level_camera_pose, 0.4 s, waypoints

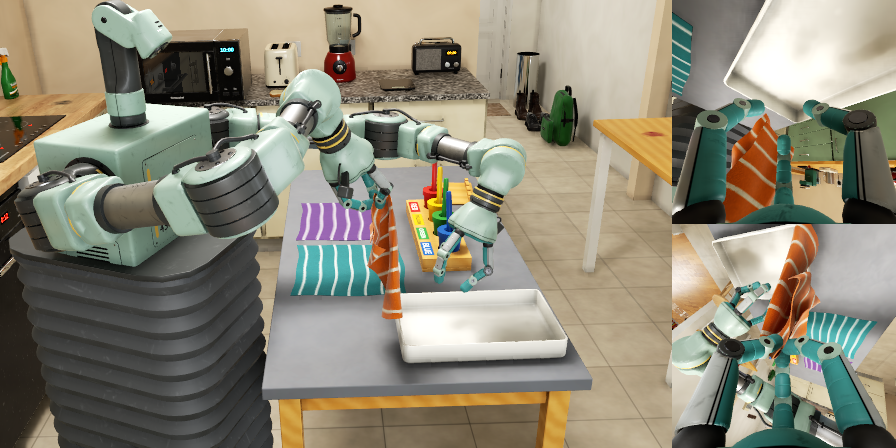R 54 448 1093, 43 85 31, -78 17 61, 0, tips 0 -10 144, 2 4 141, -8 2 143. L 199 625 1137, -42 88 -21, 88 35 -32, 50, tips 0 33 147, 29 -17 147, -28 -16 146. Base. Camera 739, -1 41 91, 100 3 0
R513612523543585531422517561000t500500500i500500500m500500500 L550656534458588479588535468050t500500500i500500500m500500500 B500500500

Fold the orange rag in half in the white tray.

R513612523542585532420518557026t500523485i478484478m529486475 L550656534458588479588535468051
